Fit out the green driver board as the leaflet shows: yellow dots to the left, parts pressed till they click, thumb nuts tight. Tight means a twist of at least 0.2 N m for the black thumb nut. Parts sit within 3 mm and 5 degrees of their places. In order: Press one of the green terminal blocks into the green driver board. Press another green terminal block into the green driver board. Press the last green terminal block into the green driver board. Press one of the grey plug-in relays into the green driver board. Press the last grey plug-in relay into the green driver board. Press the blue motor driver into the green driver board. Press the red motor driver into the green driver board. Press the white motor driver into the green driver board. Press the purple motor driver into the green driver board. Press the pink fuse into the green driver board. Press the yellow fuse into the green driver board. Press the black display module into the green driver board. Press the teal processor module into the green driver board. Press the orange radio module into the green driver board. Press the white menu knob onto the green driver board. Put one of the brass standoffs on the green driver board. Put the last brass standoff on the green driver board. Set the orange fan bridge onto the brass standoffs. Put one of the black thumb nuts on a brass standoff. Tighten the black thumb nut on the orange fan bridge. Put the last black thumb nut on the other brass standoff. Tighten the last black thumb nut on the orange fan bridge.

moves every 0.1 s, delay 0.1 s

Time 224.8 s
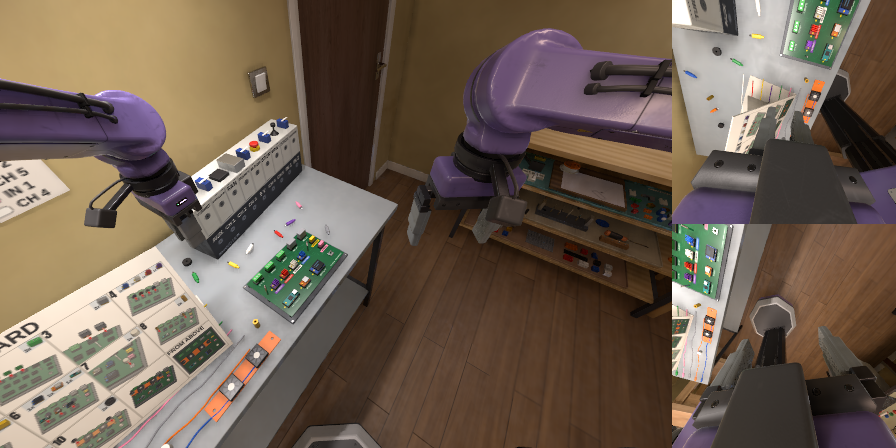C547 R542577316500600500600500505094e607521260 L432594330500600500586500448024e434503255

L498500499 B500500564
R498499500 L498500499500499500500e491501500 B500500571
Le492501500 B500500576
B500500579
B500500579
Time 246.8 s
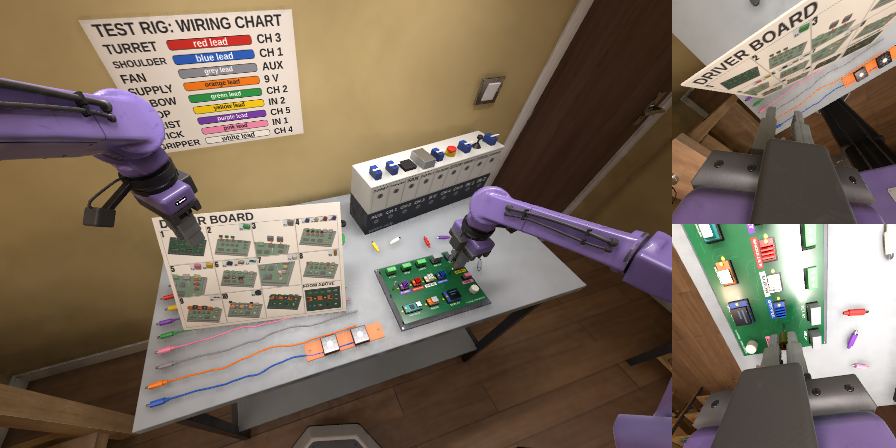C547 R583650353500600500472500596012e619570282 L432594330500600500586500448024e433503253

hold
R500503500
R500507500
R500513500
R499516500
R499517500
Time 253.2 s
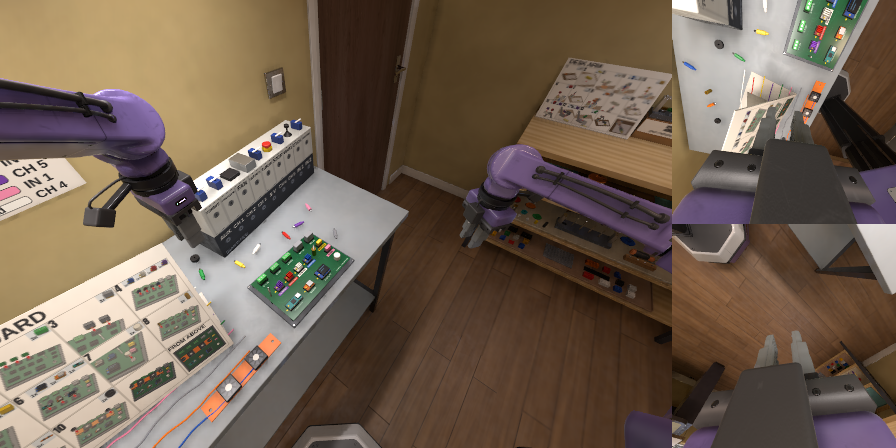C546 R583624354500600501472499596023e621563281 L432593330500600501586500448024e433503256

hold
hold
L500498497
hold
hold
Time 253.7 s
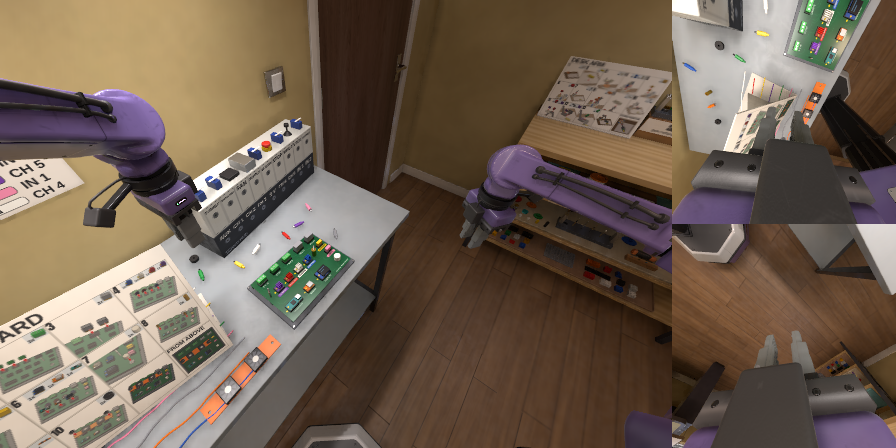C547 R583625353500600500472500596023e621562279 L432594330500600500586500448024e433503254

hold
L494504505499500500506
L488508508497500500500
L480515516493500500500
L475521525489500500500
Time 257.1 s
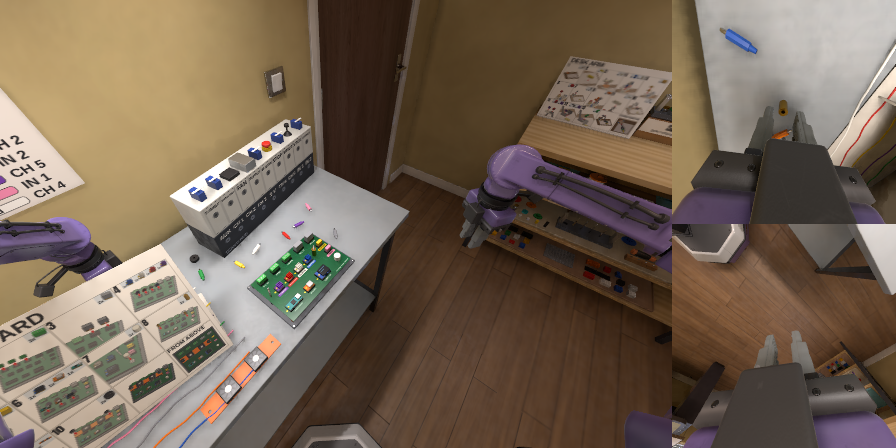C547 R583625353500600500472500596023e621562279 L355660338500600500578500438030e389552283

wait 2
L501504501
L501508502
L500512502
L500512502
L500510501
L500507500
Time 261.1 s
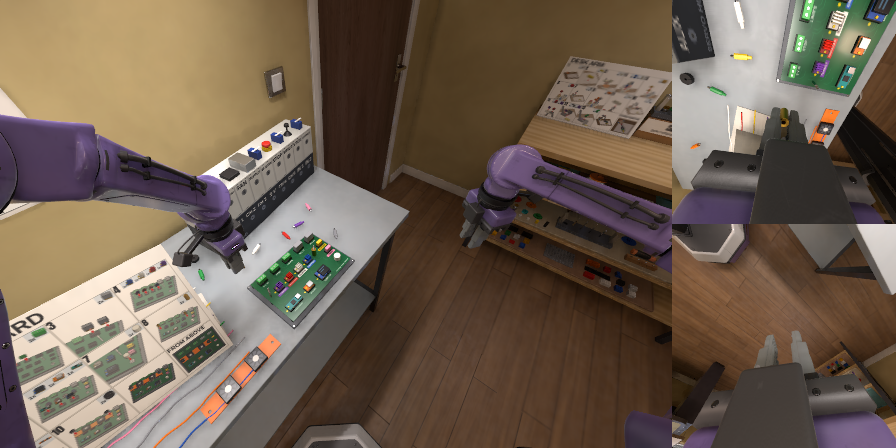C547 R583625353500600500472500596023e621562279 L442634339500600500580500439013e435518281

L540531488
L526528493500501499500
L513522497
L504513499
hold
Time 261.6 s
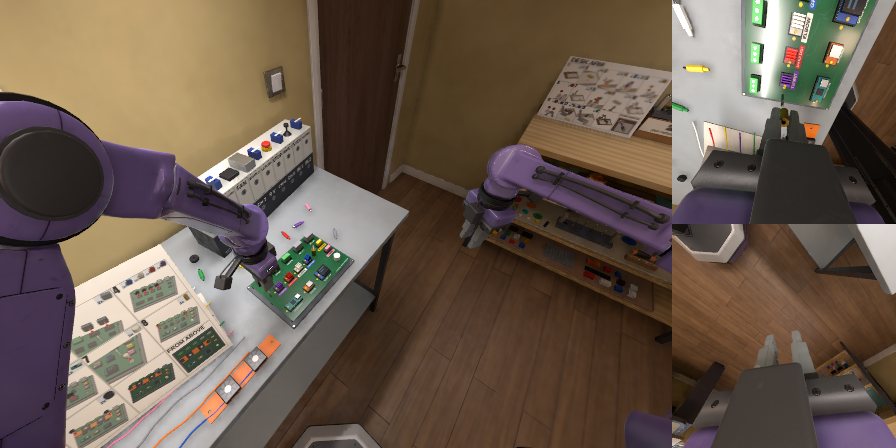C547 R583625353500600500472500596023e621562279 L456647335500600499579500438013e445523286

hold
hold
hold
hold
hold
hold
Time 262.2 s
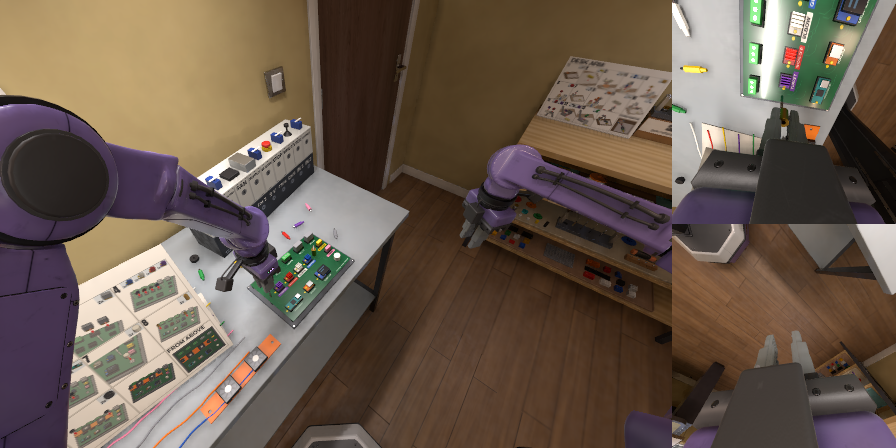C547 R583625353500600500472500596023e621562279 L456647335500600500579500438013e445524287

hold
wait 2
L499500502
L498500504
L498501503
L499502501
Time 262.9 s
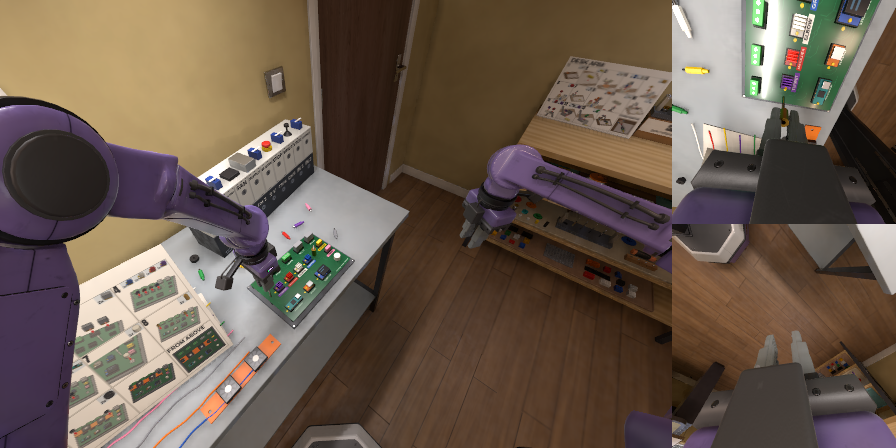C547 R583625353500600500472500596023e621562279 L455647336500600500579500438013e445524287

L500503500
L500504500
L500504500
L500504500
L500503500
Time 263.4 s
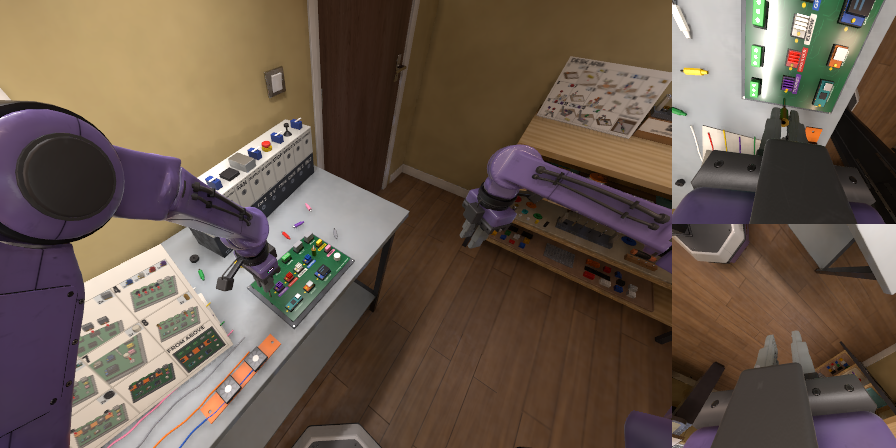C547 R583625353500600500472500596023e621562279 L455649336500600499579500438013e445525288

L500503500
L500502500
hold
hold
L500500499
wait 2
L500503500
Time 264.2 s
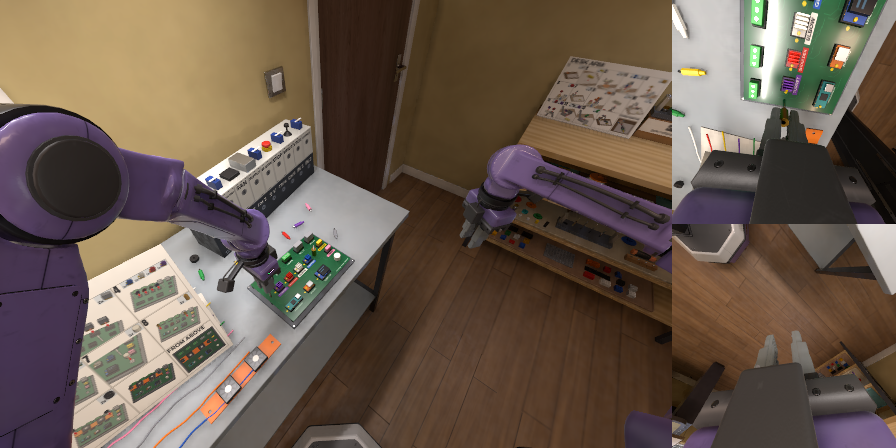C547 R583625353500600500472500596023e621562279 L455650336500600500579500438013e445526289

L500507500
L500512500
L500516500
L500518500
L499517500
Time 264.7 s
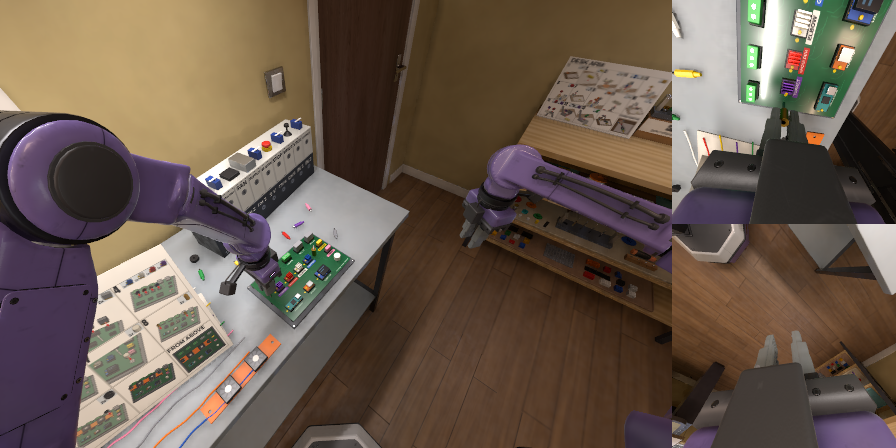C547 R583625353500600500472500596023e621562279 L455654336500600499579499438013e446529291

L499514500
L500511500
L500507500
hold
hold
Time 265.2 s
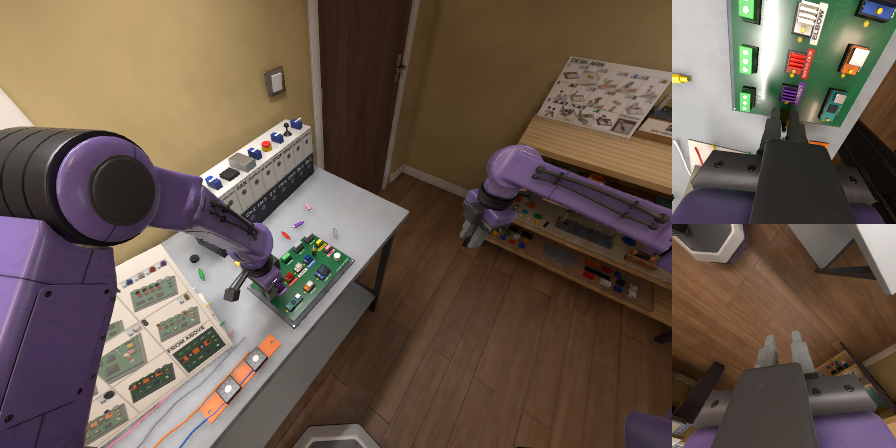C547 R583625353500600500472500596023e621562279 L455660336500600499579499438013e446533294

hold
hold
L500500499500500500514
L500500499500500500510
L500500500
hold
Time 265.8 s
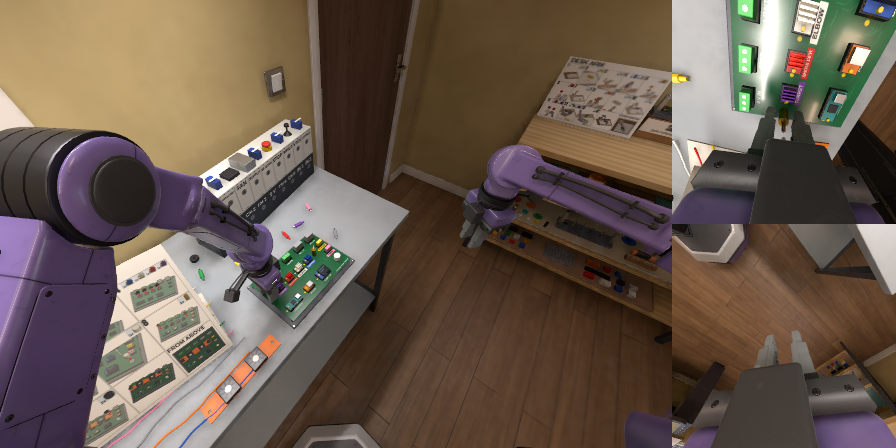C547 R583625353500600500472500596023e621562279 L455660335500600500579500438023e446533294

R497501498500500500533 L500496500
R490502495500499500500 L500488500
R479504490500498500500 L498475501
R467507484500496500500 L494460502501500499500
R456510479500494500500 L485451505502500499500
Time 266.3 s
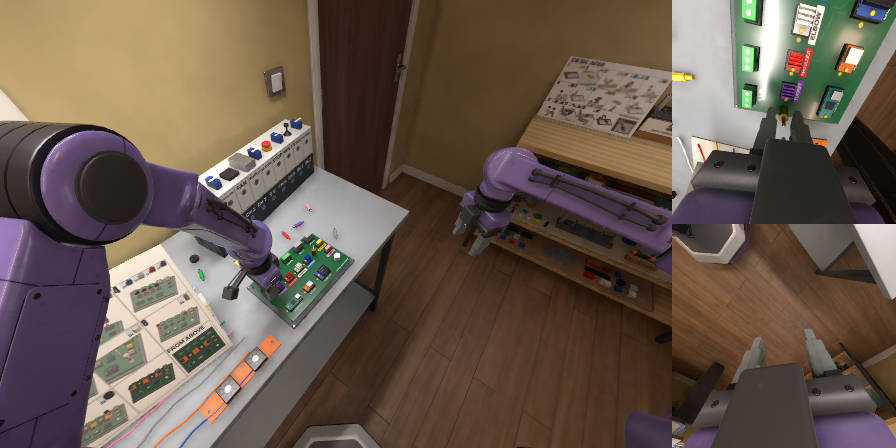C547 R579626352500600500471500596056e621562279 L455656336500600500579500438023e445530292

R449511476500493500500 L475448510503500498500
R445511475500493500500e489499514 L465450514503500498500
R445512474500493500500e487500517 L459452516502500498500e469481478
R445513474500493501500e484500519 L457455517502501498500e470485480
R445513474500493501500e480498522 L456456518503500498500e470489482
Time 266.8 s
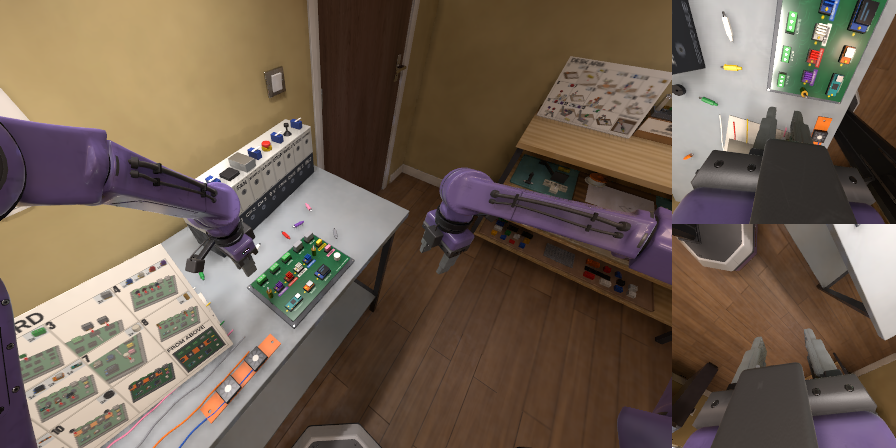C547 R557631341501600500461500592056e617561285 L444633341503600504579500438023e434518281

R445513474499492501500e476499524 L455458518503500498500e470493483
R445512474499492500500e472499526 L454459518503500497500e471496485
R445512475500493500500e468499526 L453460518503500497500e472499487
R445513474500493501500e466500525 L452460519503500498500
R445513474500493501500e461502525 L453462519503500498500
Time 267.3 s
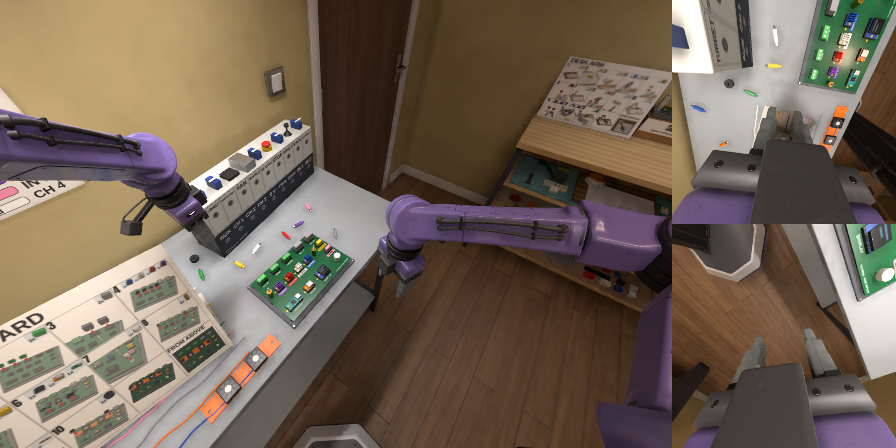C547 R531637329501600500450501587056e604561296 L422613349508599509578500438023e420514273

R446512474500492501500e457504524 L455463518503500498500
R446512475500492501500e454504522 L462469515
R445513475500493501500e451506520 L472478511502500500500
R445513475500493501500e449507517 L484487506
R445513475500493501500e447507513 L493494503501500500500
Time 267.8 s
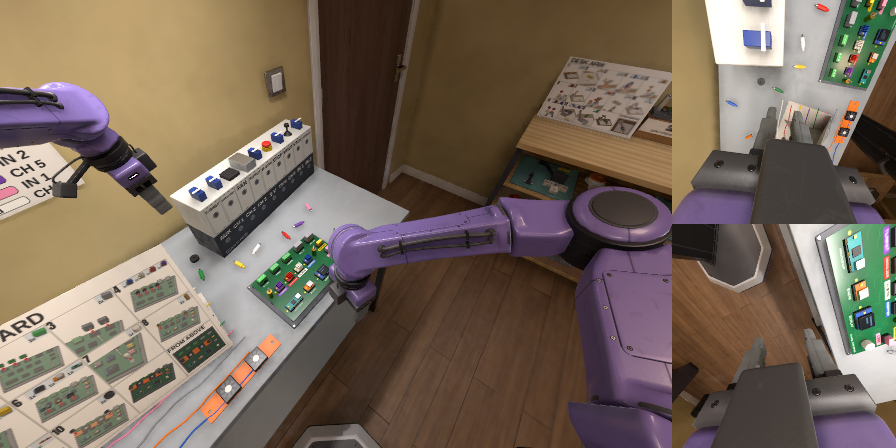C547 R506643317501600500440501580056e584562307 L403598357510599513578500438023e411517271

R446513475500492501500e447511510
R446513475500492501500e447512506
R445513475500493501500e445513502
R445514475501493501500e445515498
R445513475501493501500e445516493
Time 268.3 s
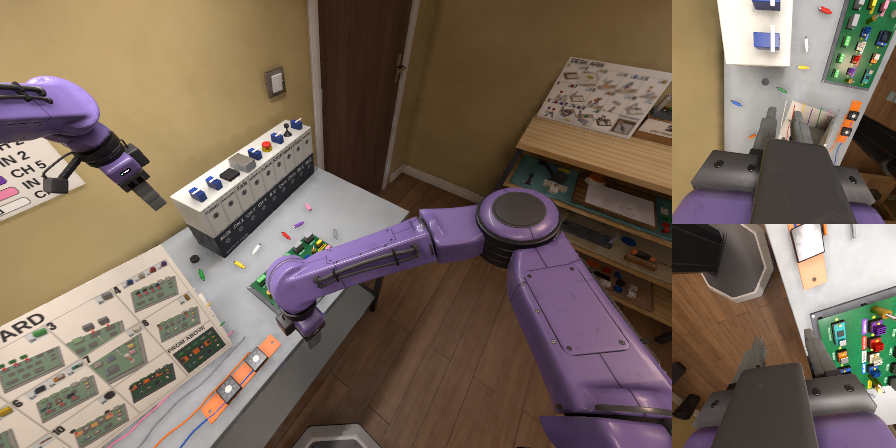C547 R480650305500600499431501572056e558567311 L401596357510599514578500438023e410517271

R445514475500493501500e446517489 Le500501500
R448515476500493500500e448518485 Le500501500
R450513478500493501500e453518483
R459513482501494501500
R470510487
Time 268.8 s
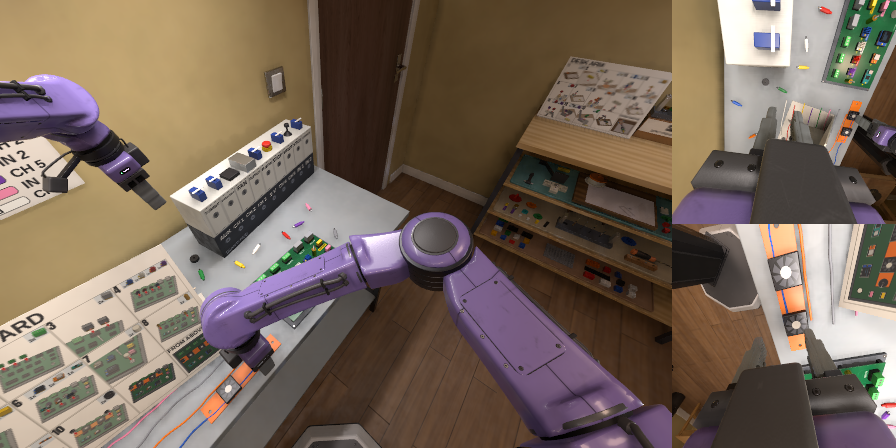C547 R455656293501600499423501564056e533575306 L402596357510598514578500438023e410517271

R483507493
R493504498500499501500
R498501501
hold
hold
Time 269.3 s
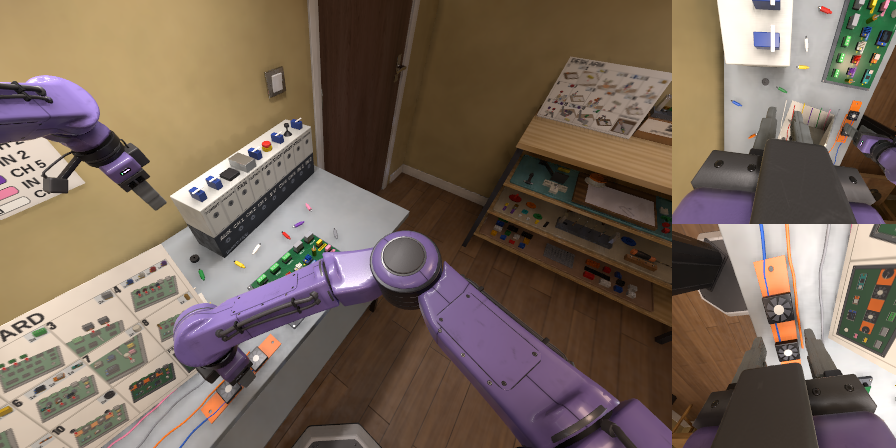C547 R447660290500600499421500561056e525578302 L402596357510598514578500438023e410517271

hold
hold
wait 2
R501506500
R501513499
R501520499e499513498
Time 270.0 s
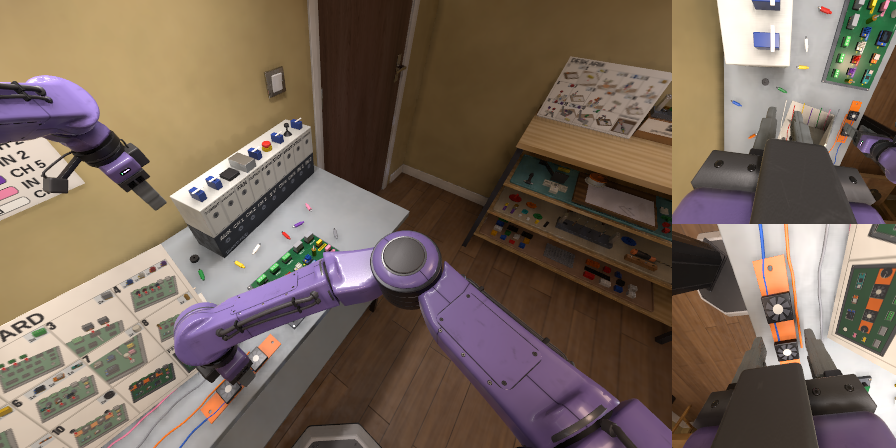C547 R447660290500600500421500561056e525578302 L402596357510598514578500438023e410517271

R501521499e501519498
R501517500e501520498
R501511500e503516499
R500506500e501509499
R500502500501500500500e499504499
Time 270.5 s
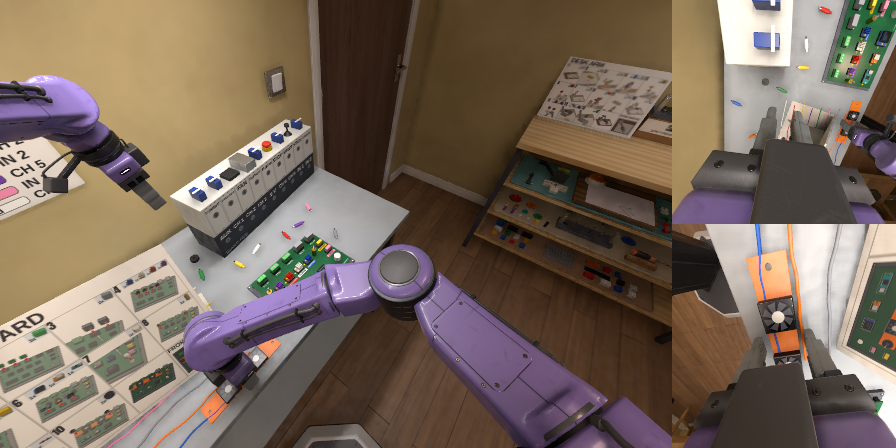C547 R447668290500600499421500561056e525585301 L402596357511598514578500438023e410517271

hold
hold
hold
R500500500500500500460
R500500500500500500460
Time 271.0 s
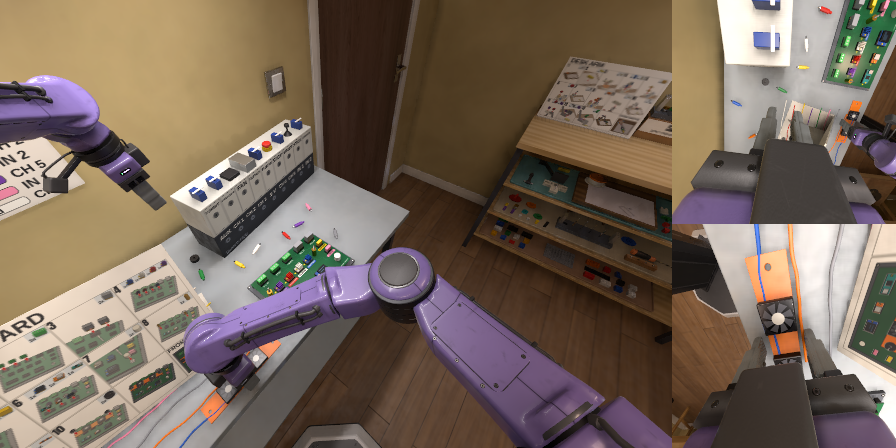C547 R447669290500600500421500561056e525586301 L402596357510598514578500438023e410517271

R500500500500500500460
R500500500500500500490
R500499500500500500490
R500493500500500500490
R501485500
R502472503
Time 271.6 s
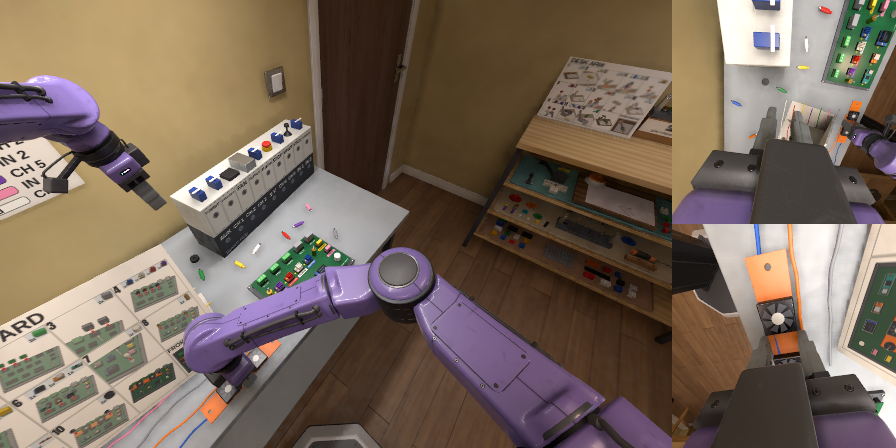C547 R447668290500600500421500561039e525586301 L402596357511598514578500438023e410517271

R504463509e510480508
R508460523e515481510
R513466536e520485511
R517474548e524490511
R519482553500501500500e523495510
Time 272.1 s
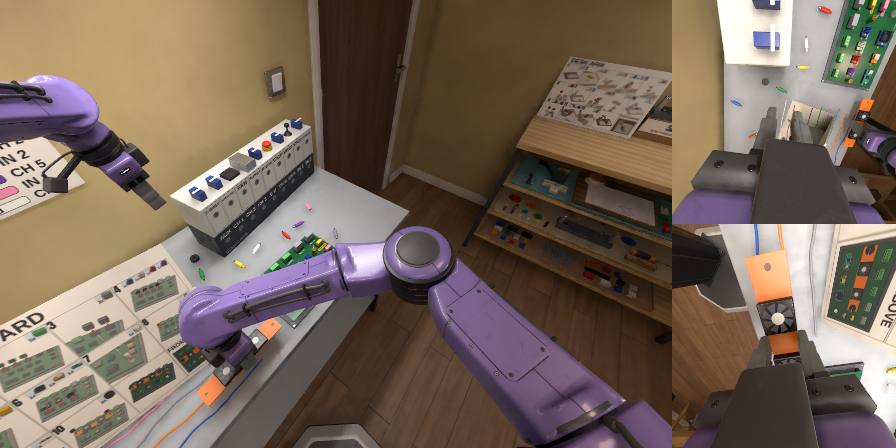C547 R449653297500600500421500561039e531577305 L402596357511598514578500438023e410517271

R520488556
R521492556
R520494556e514502504
R520497556e511505503 Le499497501
R521500556e508506502
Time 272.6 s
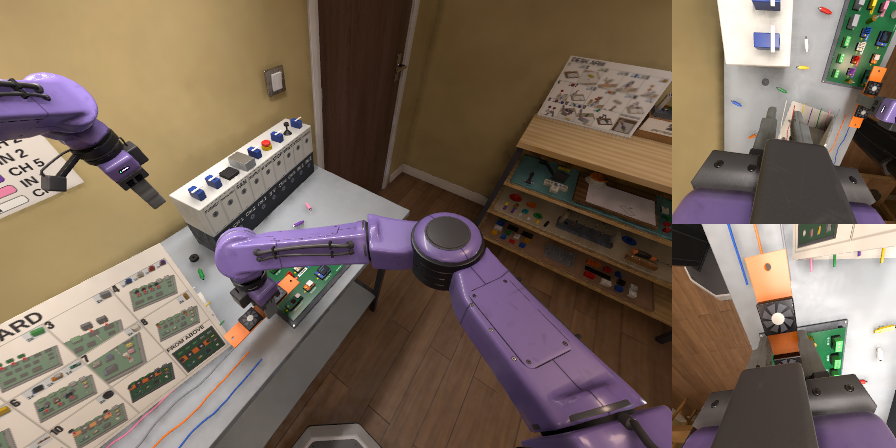C547 R459646322500600500421500562039e540576308 L402596357511598514578500438023e410517271

R521502556e504508501
R519502554e499509499
R517506548
R512509534
R507510521501501500500
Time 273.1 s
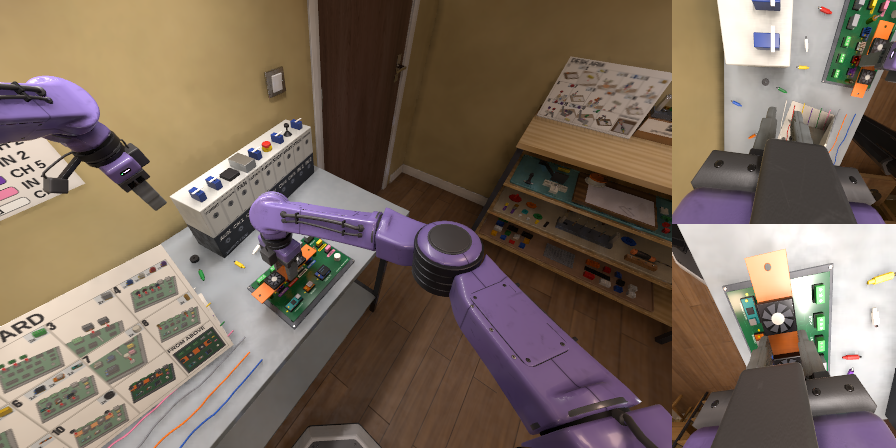C547 R468648348500600499421500562039e541580308 L402596357510598514578500438023e410517271

R503507509
R501503503
hold
hold
hold
hold
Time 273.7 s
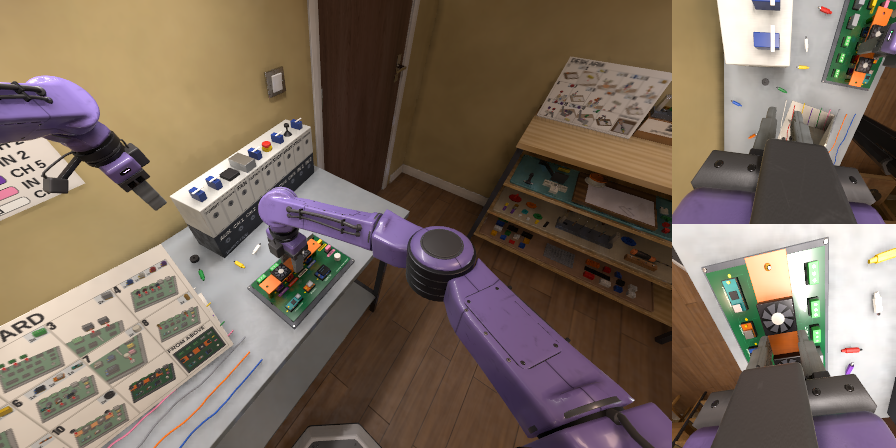C547 R470651353500600500422500562039e539582308 L402596357511598514578500438023e410517271

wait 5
R500501501500499500500
R500503501
R500504501
R500504500
R500504500
R500504500
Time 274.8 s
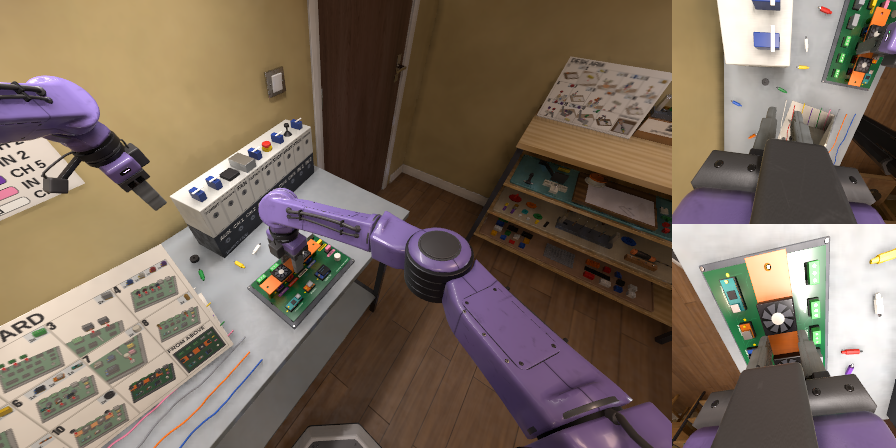C547 R470652354500600500421500562039e538582307 L402596357511598514578500438023e410517271

R500504500
R500503500
R500502500
hold
hold
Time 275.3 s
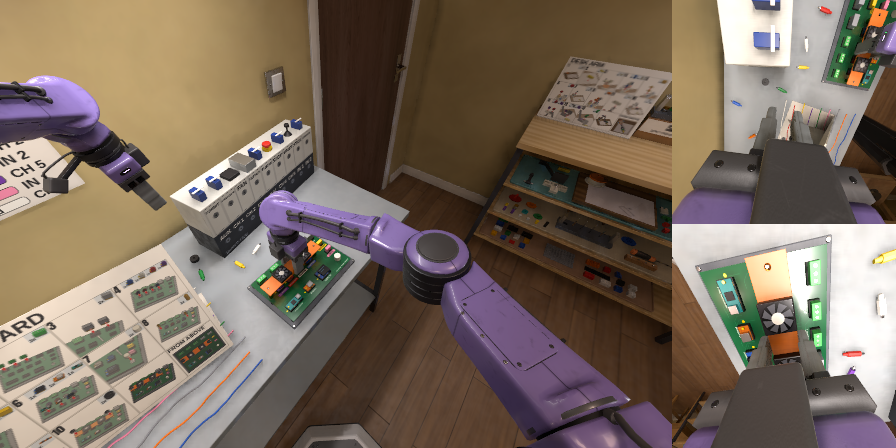C547 R470654354500600500421500562039e538583307 L402596357510598514578500438023e410517271

hold
R500501499
R500503499
R500506500
R501507500
R500506500
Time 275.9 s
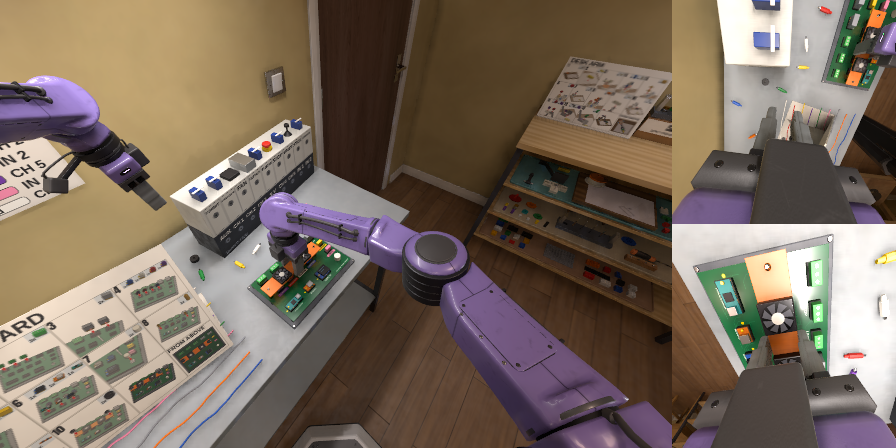C547 R470655354500600500421500562039e538584307 L402596357510598514578500438023e410517271

R500505500
R500503500
hold
hold
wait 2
R500501500500500500514
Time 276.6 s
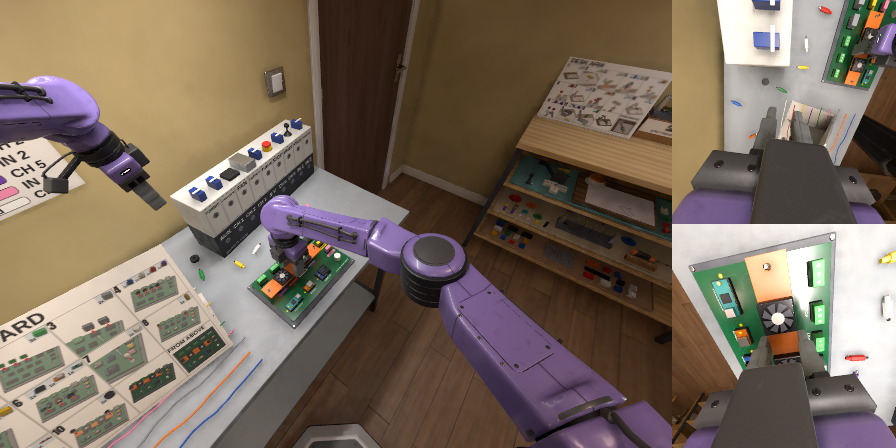C547 R470657354500600500421500562039e537585307 L402596357510598514578500438023e410517271

R500501500500500500510
hold
hold
hold
hold
hold
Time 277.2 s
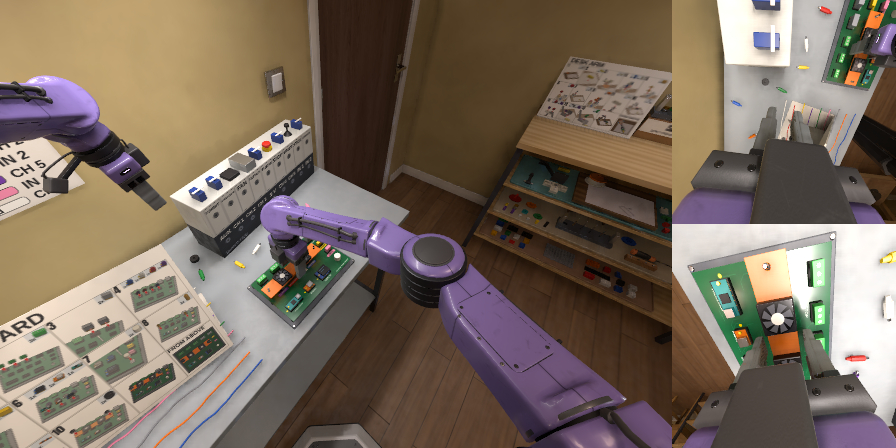C547 R470657354500600500421500562049e537585306 L402596357510598514578500438023e410517271

hold
R501496500 L499504501500500500519
R501490500 L498510502
R510482499500502500500 L496523504
R523477497500504500500e533487512 L493538507
R540476496500507500500e551484514 L491551510
